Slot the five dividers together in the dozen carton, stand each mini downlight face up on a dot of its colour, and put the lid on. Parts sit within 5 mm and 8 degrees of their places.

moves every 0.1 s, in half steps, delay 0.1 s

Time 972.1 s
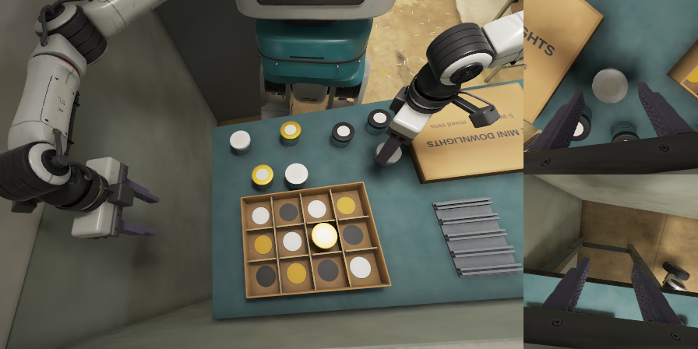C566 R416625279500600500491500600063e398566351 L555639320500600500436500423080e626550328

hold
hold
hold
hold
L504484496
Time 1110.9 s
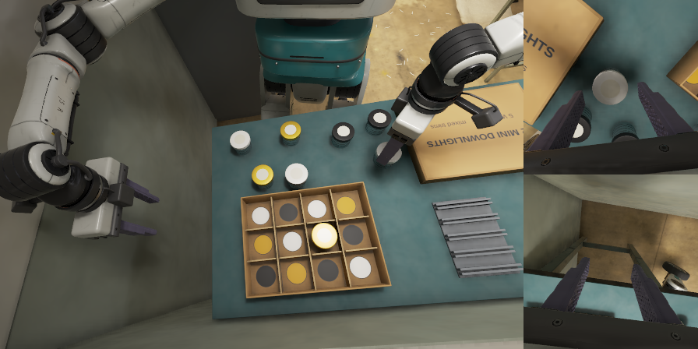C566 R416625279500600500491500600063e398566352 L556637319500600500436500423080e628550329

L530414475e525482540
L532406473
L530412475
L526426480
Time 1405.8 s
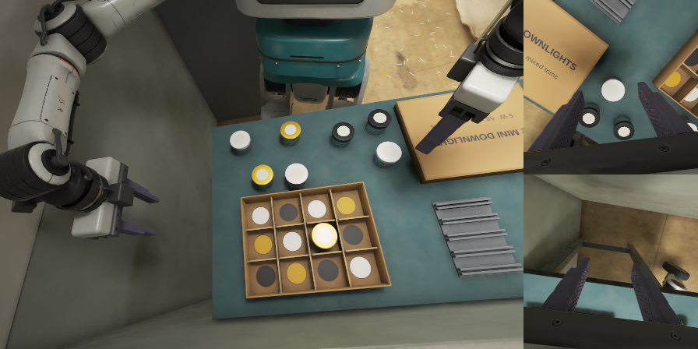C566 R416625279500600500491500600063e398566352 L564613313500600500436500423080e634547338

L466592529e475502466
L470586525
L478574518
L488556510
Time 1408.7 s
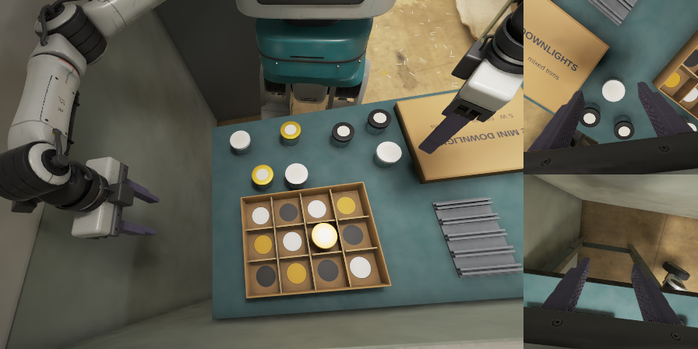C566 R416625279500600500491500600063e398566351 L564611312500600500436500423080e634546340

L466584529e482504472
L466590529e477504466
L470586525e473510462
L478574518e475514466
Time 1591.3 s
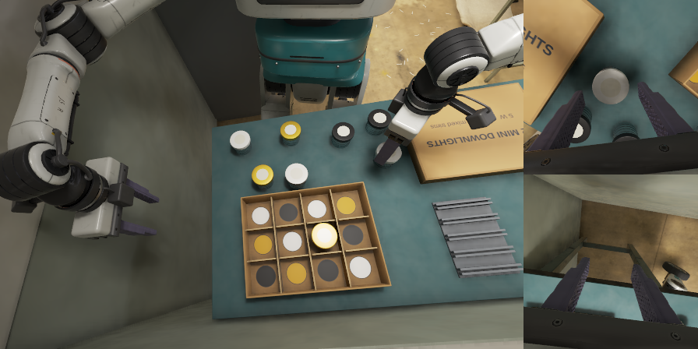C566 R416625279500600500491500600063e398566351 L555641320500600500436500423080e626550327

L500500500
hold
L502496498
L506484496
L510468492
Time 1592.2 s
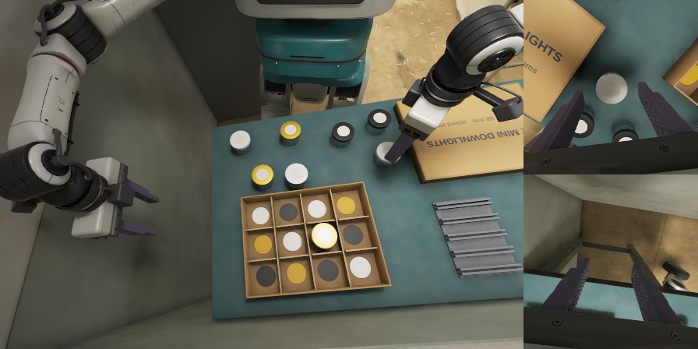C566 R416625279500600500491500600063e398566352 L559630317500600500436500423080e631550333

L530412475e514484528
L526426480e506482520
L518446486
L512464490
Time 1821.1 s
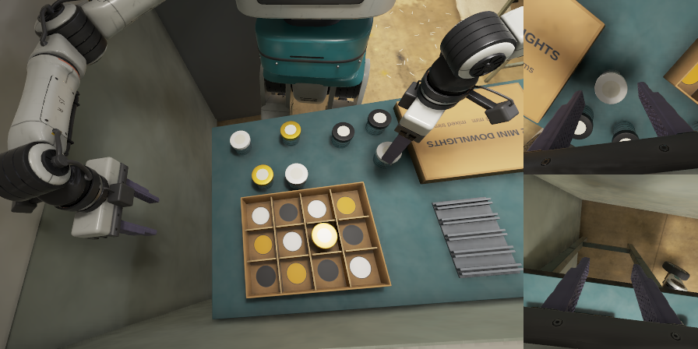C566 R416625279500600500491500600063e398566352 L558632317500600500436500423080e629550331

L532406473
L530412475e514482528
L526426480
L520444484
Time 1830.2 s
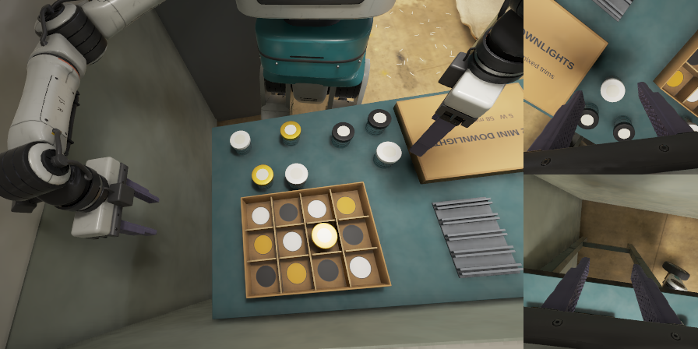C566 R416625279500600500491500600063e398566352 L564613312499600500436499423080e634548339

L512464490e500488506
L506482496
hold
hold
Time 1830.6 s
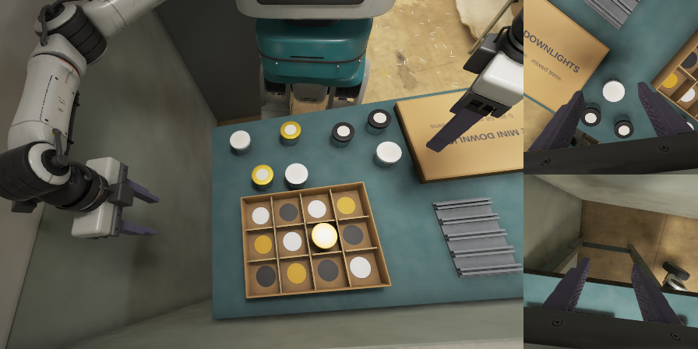C566 R416625279500600500491500600063e398566352 L566606310500600500436500423080e635546341

hold
L494516504
L486534510
L478554518
L470570525
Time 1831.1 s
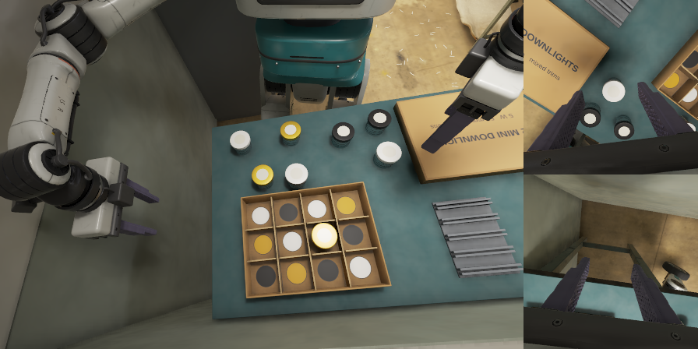C566 R416625279500600500491500600063e398566351 L565609311500600500436500423080e634546340

L466584529
L464592529e477504464
L470586523
L478574516
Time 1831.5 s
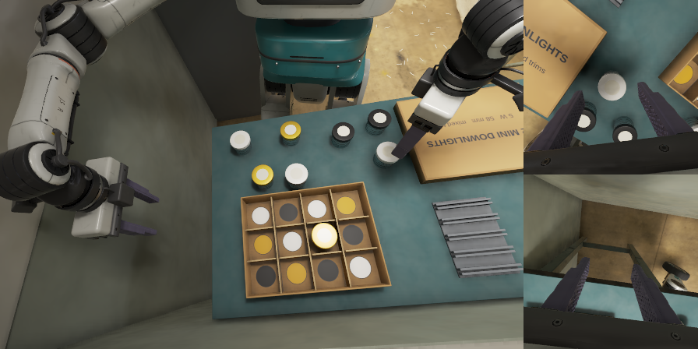C566 R416625279500600500491500600063e398566351 L558627317501600500436500423080e630547333

L488556510
L496538506
L498520502
hold
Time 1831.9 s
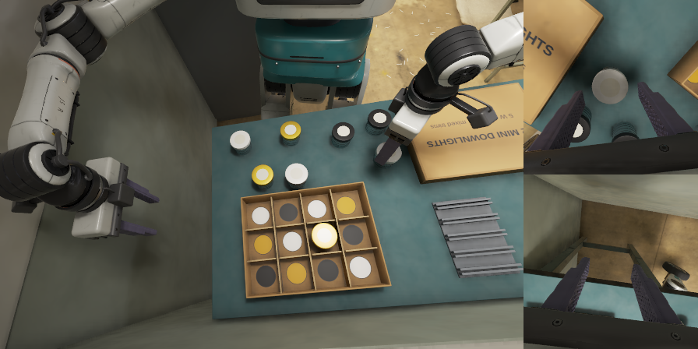C566 R416625279500600500491500600063e398566351 L555640320501600500436500423080e626550327

hold
hold
hold
L506484496
L512466492
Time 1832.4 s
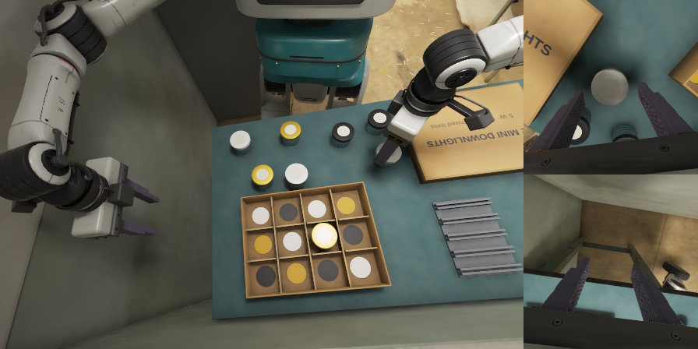C566 R416625279500600500491500600063e398566352 L555641320500600500436500423080e626551327

L518448486
L524430480e525484536
L528414476e527482540
L532406473e523488536
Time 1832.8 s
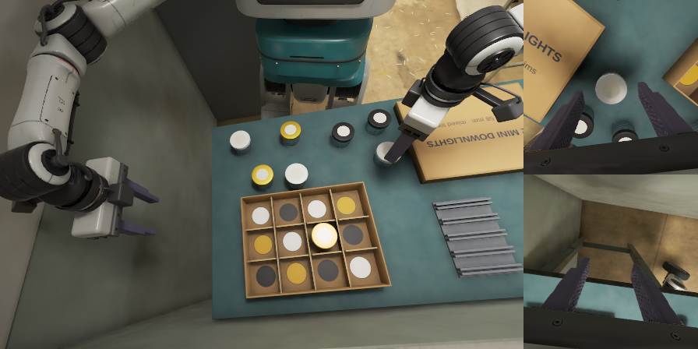C566 R416625279500600500491500600063e398566352 L559630317500600500436500423080e631549333

L530412475e514486528
L526424480
L518444486
L512464490
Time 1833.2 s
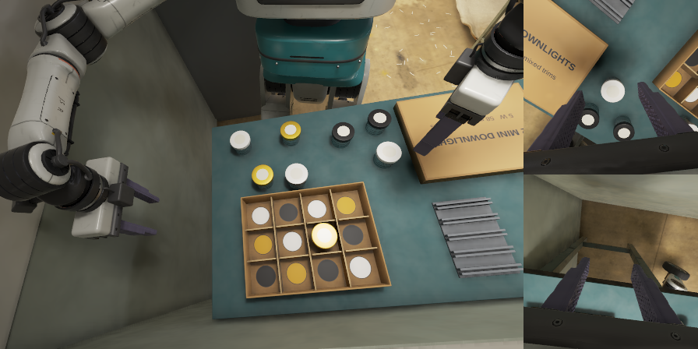C566 R416625279500600500491500600063e398566352 L565611312500600500436499423080e635546340

L506484494
hold
L500500500
hold
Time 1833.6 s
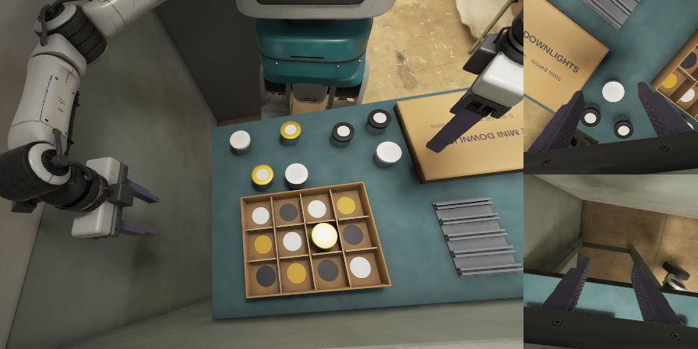C566 R416625279500600500491500600063e398566352 L566606310500600500436500423080e635545341

L500502500
L494516504
L488532512
L478552518
L470570525
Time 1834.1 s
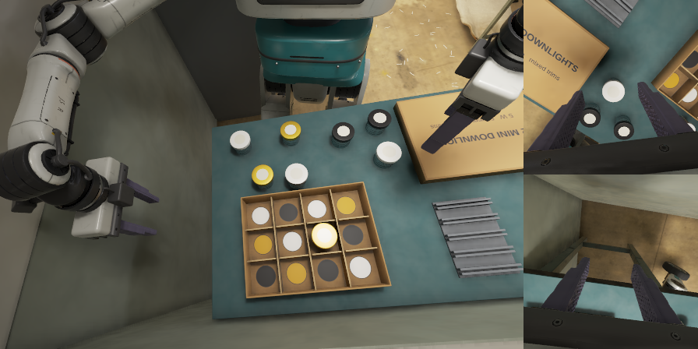C566 R416625279500600500491500600063e398566352 L565609311500600500436500423080e634546340

L466586529e484504472
L466592529e475504464
L470584525e473510462
L478574518e477514468
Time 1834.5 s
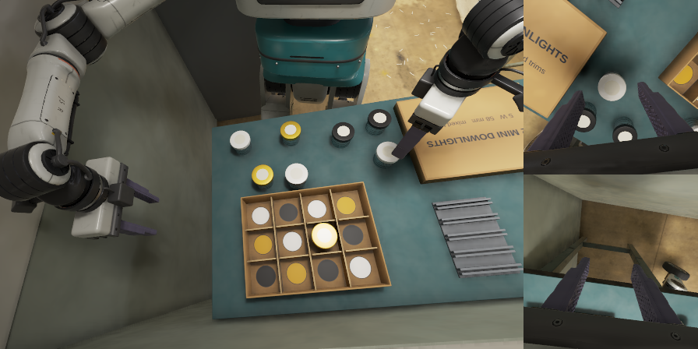C566 R416625279500600500491500600063e398566351 L558627317501600500436500423080e630547333

L488556510
L494538504
L498520502e502518494
hold
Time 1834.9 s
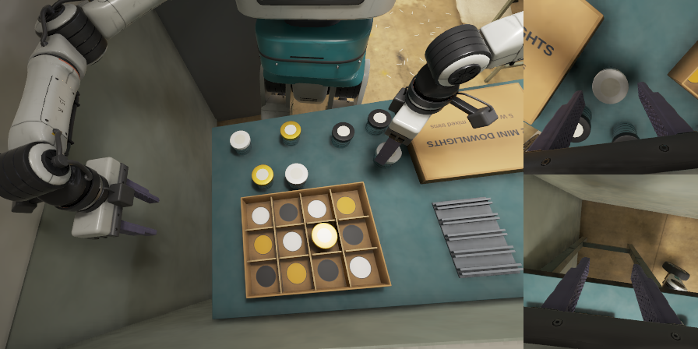C566 R416625279500600500491500600063e398566351 L555640320500600500436500423080e626550327

hold
hold
L504484494
L512466490
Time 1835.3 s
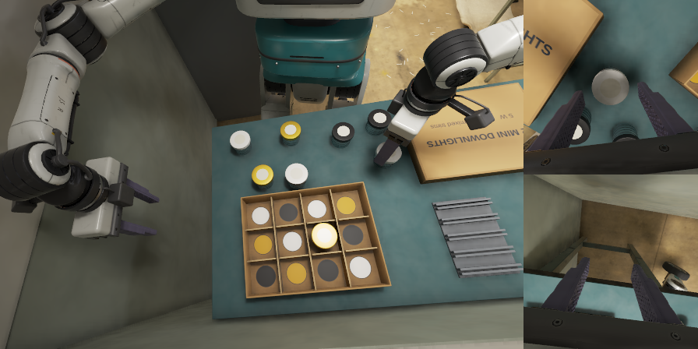C566 R416625279500600500491500600063e398566351 L555641320500600500436500423080e626551327

L518446486
L524430482
L530414475
L532406473e521484536
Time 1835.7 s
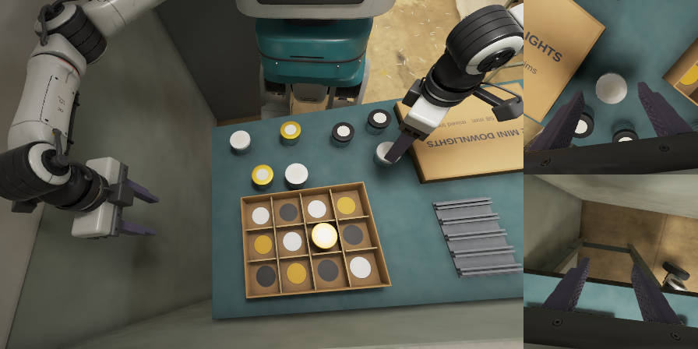C566 R416625279500600500491500600063e398566352 L559630317500600500436500423080e631550333

L530412475e514482528
L524426480e508486518
L518446486
L512464490
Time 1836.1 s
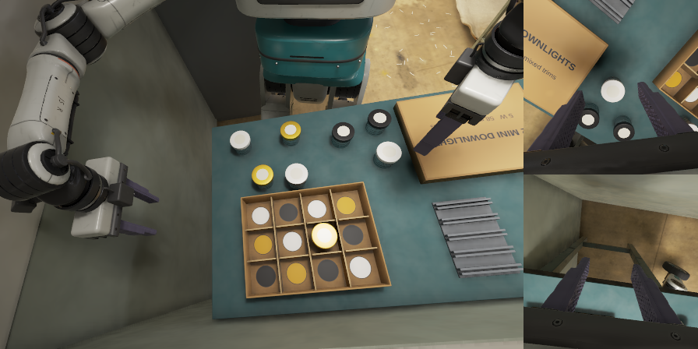C566 R416625279500600500491500600063e398566352 L565611312500600500436499423080e635547340

L506482494
hold
L500500500
hold
L500502500
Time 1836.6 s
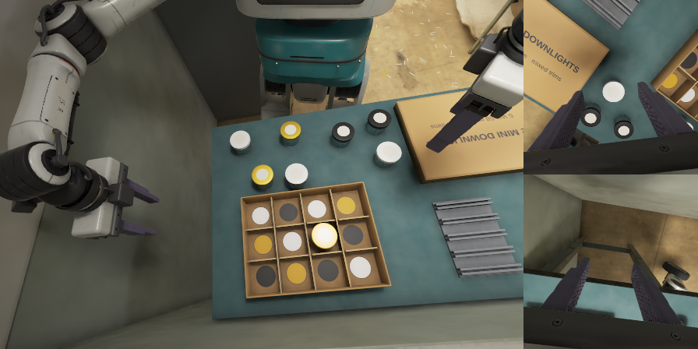C566 R416625279500600500491500600063e398566352 L566606310500600500436500423080e635546340

L494514504
L486532510
L478554518
L470570525
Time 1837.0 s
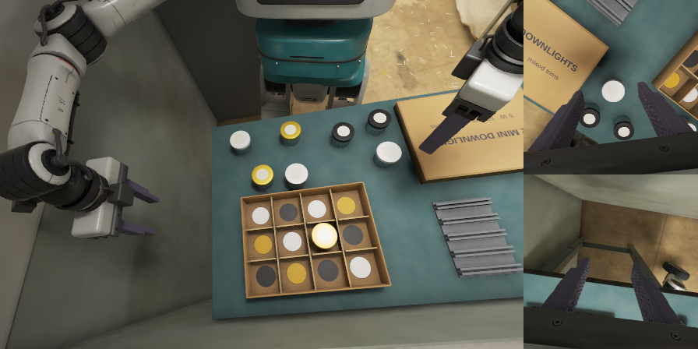C566 R416625279500600500491500600063e398566351 L564611312500600500436500423080e634547339

L466584529e486504474
L467592531e477504466
L470586525e475510464
L478574518e477514468
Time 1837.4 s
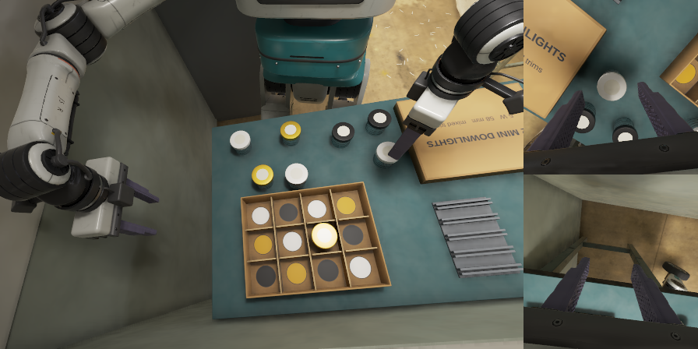C566 R416625279500600500491500600063e398566351 L557629318501600500436500423080e630548333

L488556510
L494538504
L498520502
L500506500
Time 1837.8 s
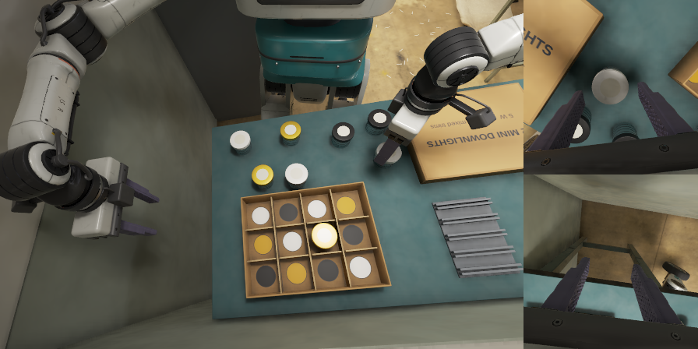C566 R416625279500600500491500600063e398566351 L555641320500600500436500423080e626551327

hold
hold
hold
L504484496
L510466492
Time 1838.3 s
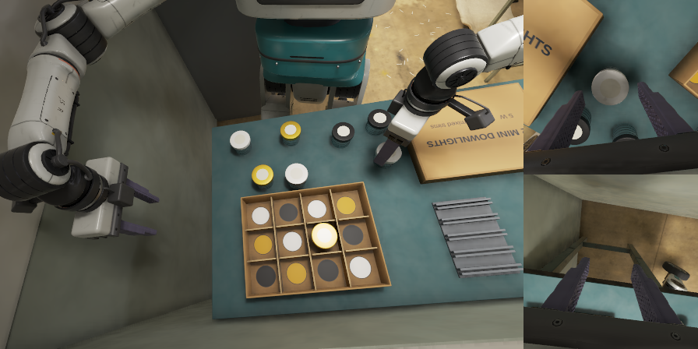C566 R416625279500600500491500600063e398566351 L555640320500600500436500423080e626551327

L518446486
L524430480
L530416475
L532406473e523484536
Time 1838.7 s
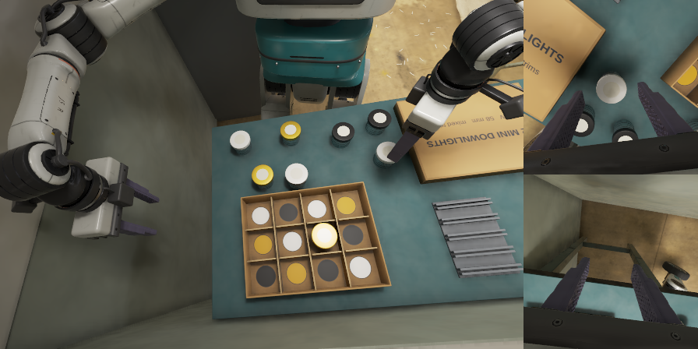C566 R416625279500600500491500600063e398566351 L559627316500600500436500423080e631550333

L530412475e514482528
L526426480e508486520
L520446486
L512462490
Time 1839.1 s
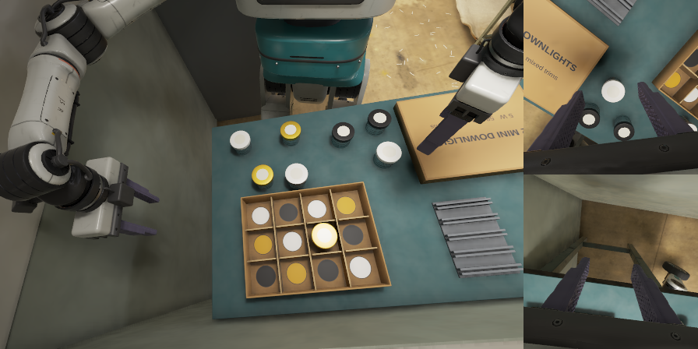C566 R416625279500600500491500600063e398566352 L565609311499600500436499423080e635547340

L506482494
hold
hold
hold
L494516506
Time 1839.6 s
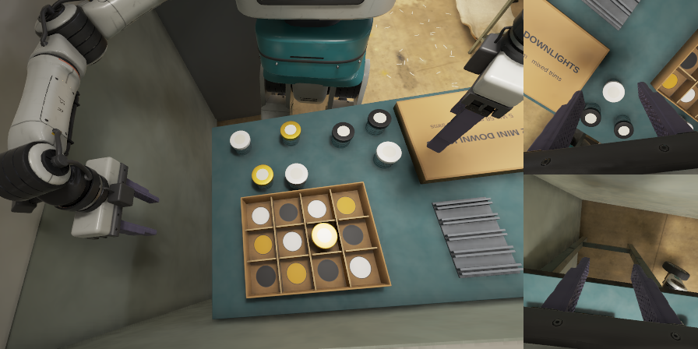C566 R416625279500600500491500600063e398566351 L567606310500600500436500423080e635546340

L486532512
L476552518
L470572525
L466586529e484504472
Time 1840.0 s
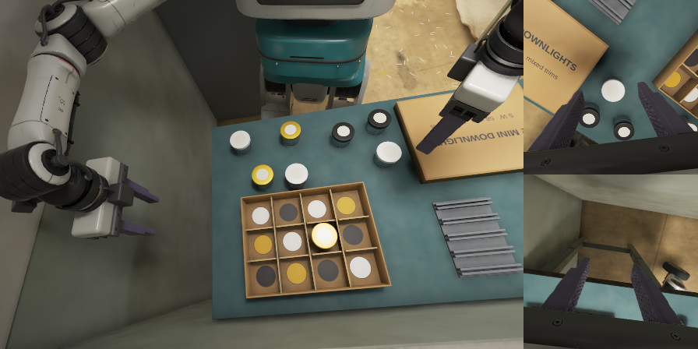C566 R416625279500600500491500600063e398566351 L564612313500600500436500423080e634547338

L464592529e477504464
L470586525e477510464
L480574518e479514470
L488554510
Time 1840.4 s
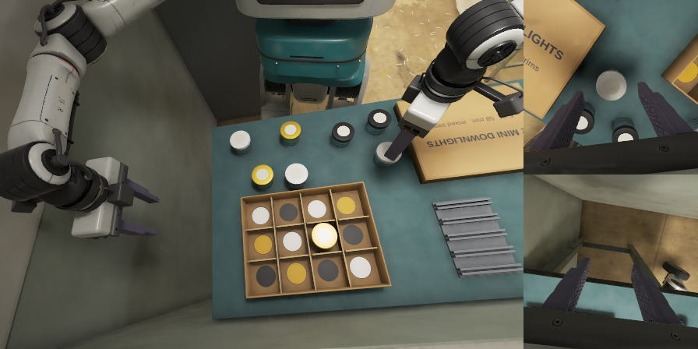C566 R416625279500600500491500600063e398566351 L557632318501600500436500423080e629548331

L494538504
L498520502
hold
L500500500
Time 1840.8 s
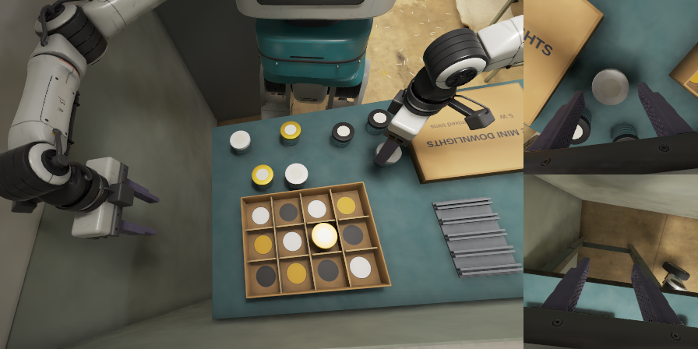C566 R416625279500600500491500600063e398566351 L555641320500600500436500423080e626551327

hold
hold
hold
L504484496
L510466490
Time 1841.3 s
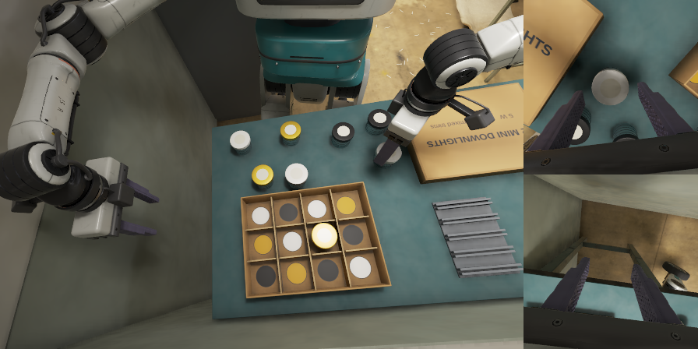C566 R416625279500600500491500600063e398566351 L555641320500600500436500423080e626551327

L518446486
L524430482
L530414475
L532406473e523484536
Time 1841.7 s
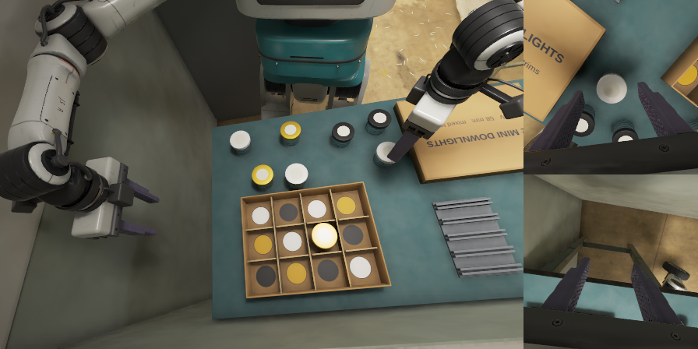C566 R416625279500600500491500600063e398566351 L559627316500600500436500423080e631549333

L530412475e514482528
L524426480e508486518
L518446484e504490510
L512464488
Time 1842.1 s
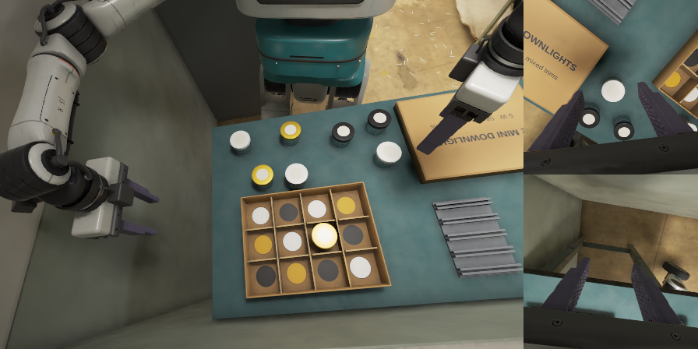C566 R416625279500600500491500600063e398566352 L565609311499600500436499423080e635547340

L506482496
hold
hold
hold
L494516504
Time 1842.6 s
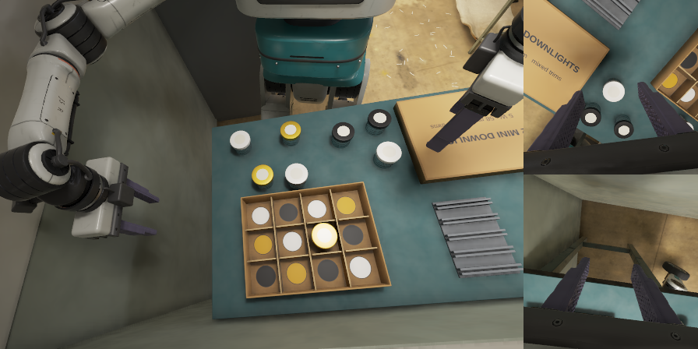C566 R416625279500600500491500600063e398566352 L566606310500600500436500423080e635546340

L486534510
L478554518
L472570524
L466584529e486504474
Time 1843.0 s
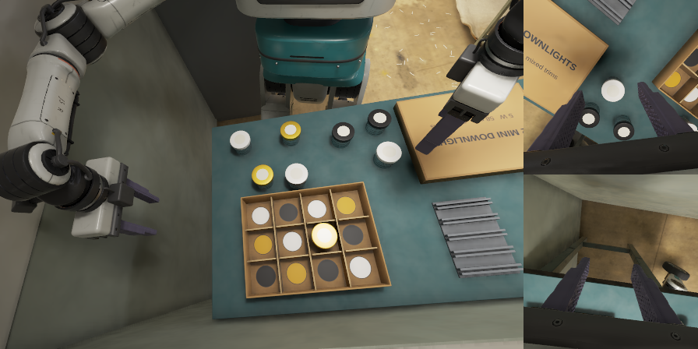C566 R416625279500600500491500600063e398566352 L564613313500600500436500423080e634547338

L464592529e475504464
L470586525e473510462
L480574518e481512470
L488556510
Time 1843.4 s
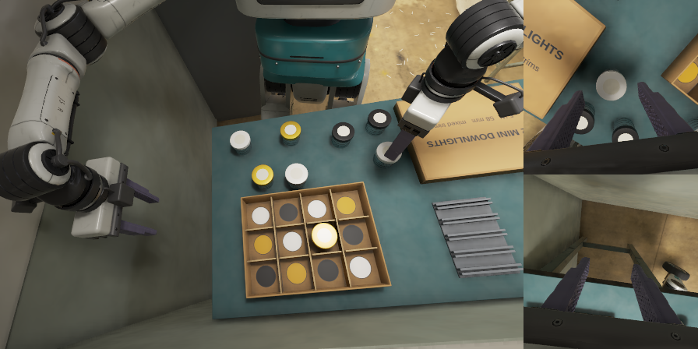C566 R416625279500600500491500600063e398566352 L557632318501600500436500423080e628548331

L494538504
L498520500500500502500
hold
hold
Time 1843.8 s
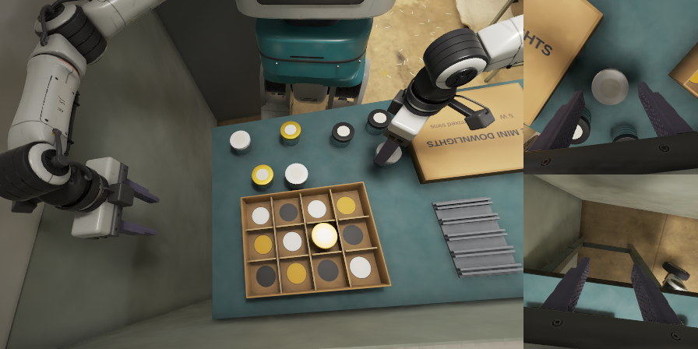C566 R416625279500600500491500600063e398566352 L555641320500600500436500423080e626550327

hold
L504484496
L510466492
L518446486
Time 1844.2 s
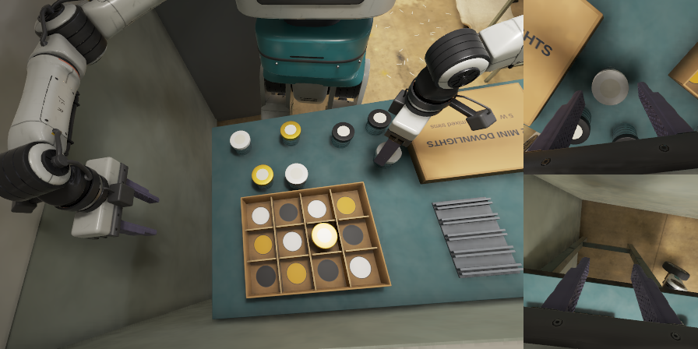C566 R416625279500600500491500600063e398566352 L555640319500600500436500423080e627550328

L524430480
L530414475
L532406473e521484536
L530412475
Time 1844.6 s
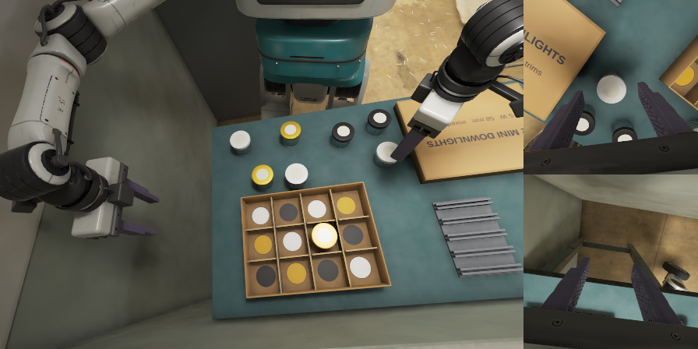C566 R416625279500600500491500600063e398566352 L560625315499600500436499423080e633549336

L526426480
L518446486
L512464490
L506482494
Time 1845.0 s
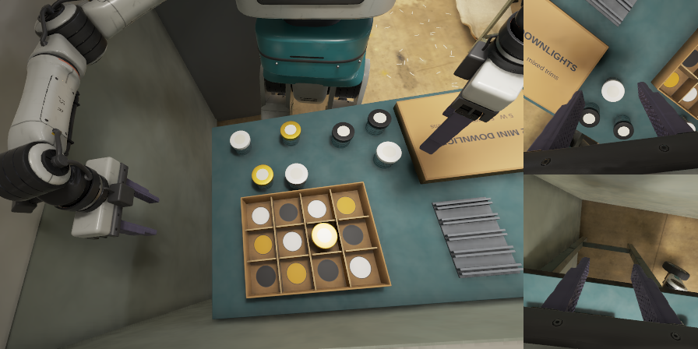C566 R416625279500600500491500600063e398566352 L566608311499600500436499423080e635547340

hold
L500500500
hold
L500502500
L494514504
